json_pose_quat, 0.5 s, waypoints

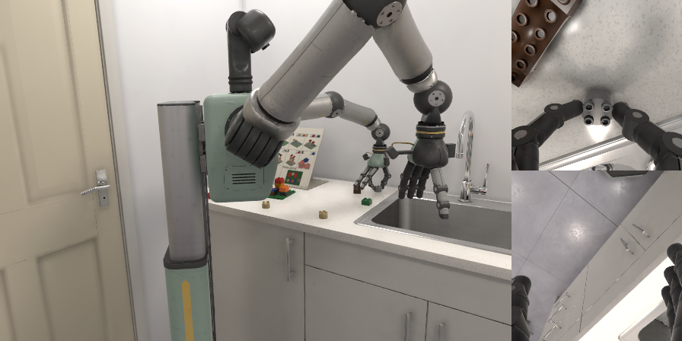R 463 -230 198, 0 0 -100, 0 100 0, 126, tips 0 -75 145, 23 74 147, 0 74 147, -23 74 147. L 648 510 29, -2 -1 -100, 95 30 -3, 26, tips 0 23 144, 23 -100 132, 0 -20 146, -23 -100 131. Base. Camera 24 -1033 468, 6 97 -22, 100 -7 -3
{"right": {"position": [0.463, -0.230, 0.198], "rotation": [0.001, 0.000, -1.000, 0.001], "gripper": 0.126, "thumb": [0.000, -0.075, 0.145], "index": [0.023, 0.074, 0.147], "middle": [0.000, 0.074, 0.147], "ring": [-0.023, 0.074, 0.147]}, "left": {"position": [0.648, 0.510, 0.029], "rotation": [0.005, -0.593, -0.805, 0.013], "gripper": 0.026, "thumb": [0.000, 0.023, 0.144], "index": [0.023, -0.100, 0.132], "middle": [0.000, -0.020, 0.146], "ring": [-0.023, -0.100, 0.131]}, "base": [0.000, 0.000, 0.000]}

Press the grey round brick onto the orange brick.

{"right": {"position": [0.462, -0.232, 0.198], "rotation": [0.001, 0.000, -1.000, -0.001]}, "left": {"position": [0.547, 0.512, 0.071], "rotation": [0.008, -0.682, -0.731, 0.008], "gripper": 0.011, "thumb": [0.000, -0.003, 0.132], "index": [0.023, -0.090, 0.139], "middle": [0.000, 0.018, 0.125], "ring": [-0.023, -0.088, 0.140]}}
